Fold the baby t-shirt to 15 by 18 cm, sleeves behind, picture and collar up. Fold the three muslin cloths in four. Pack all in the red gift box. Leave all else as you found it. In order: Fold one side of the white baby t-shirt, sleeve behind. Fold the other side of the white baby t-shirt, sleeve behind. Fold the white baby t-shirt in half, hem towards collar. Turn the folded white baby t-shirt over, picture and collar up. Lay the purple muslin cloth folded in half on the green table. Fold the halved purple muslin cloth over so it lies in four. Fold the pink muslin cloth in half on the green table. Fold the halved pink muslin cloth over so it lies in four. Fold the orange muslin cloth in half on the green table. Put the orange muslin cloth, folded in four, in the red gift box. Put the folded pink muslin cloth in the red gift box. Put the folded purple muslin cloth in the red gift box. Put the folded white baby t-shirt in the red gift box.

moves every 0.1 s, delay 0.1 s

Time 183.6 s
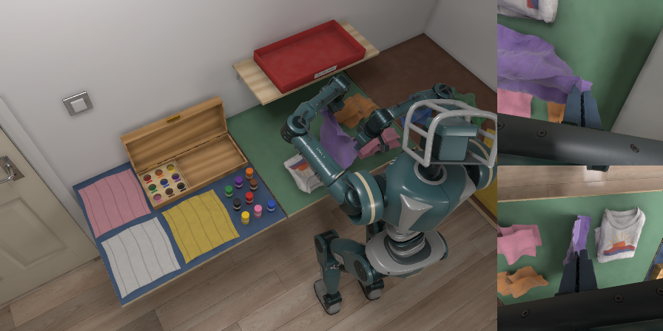C557 R615839493483598511424494435002e690795524 L586837541490597524451474583002e545779470

R514510508499500500500 L514510509
R514510508 L514511508500500501500
R513511508 L513511508
R513512508500500501500 L513512508499500500500
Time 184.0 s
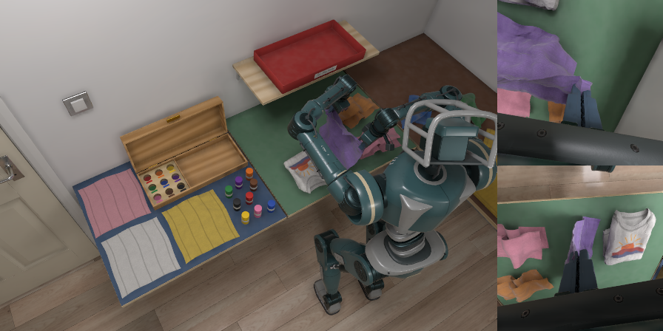C557 R621843497483598510425493435002e699798524 L592842545488597523451475583002e551781475

R513512508 L512512508
R513512508 L513513508499500500500
R512513507499500500500 L512513508499500500500
R511514507 L512513508
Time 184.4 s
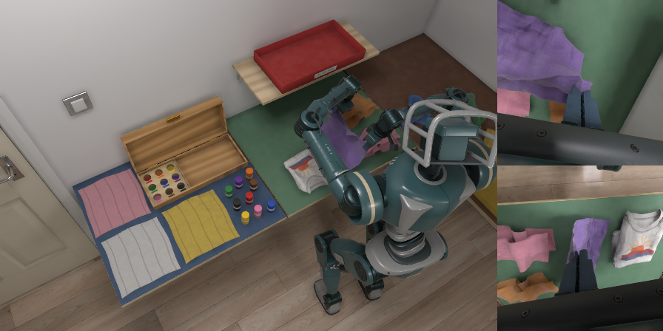C557 R627848500482598510425493435002e707802524 L598847548488597521450476583002e557785479

R512514507 L512514507499500499500
R512515507 L512515507498500499500
R511515507500500501500 L511515507498500499500
R510515506 L511516507498500499500
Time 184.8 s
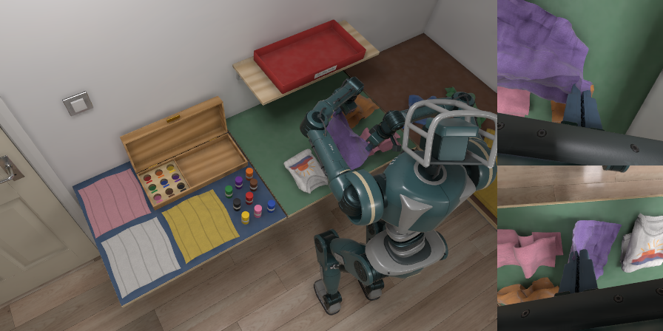C557 R632854503482598509425492435002e714805522 L603853551489598519450478584002e564789482

R510516506 L511516506498501499500
R510516506e513504496 L510516506498501499500
R508513505e511501497 L508513505499500499500
R505509503 L505509503
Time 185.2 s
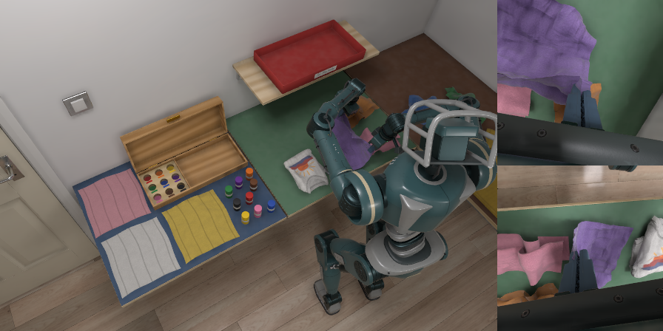C557 R636861506481598509425492435002e720808520 L608860554491598516450482585002e570794485

R502505501 L502505501
hold
L500500500499500499500
hold
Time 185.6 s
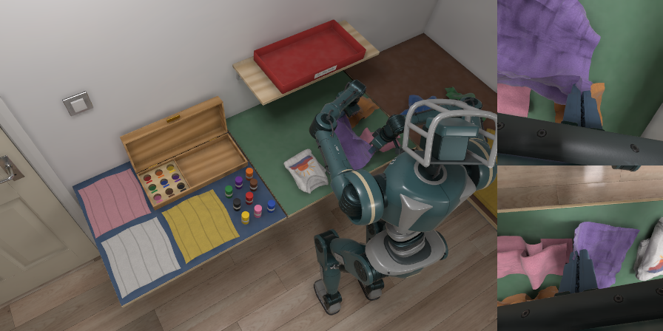C557 R638864507481598509425492435002e722808520 L609863555491598515450482585002e572796485

L500500500500500500500
hold
hold
hold
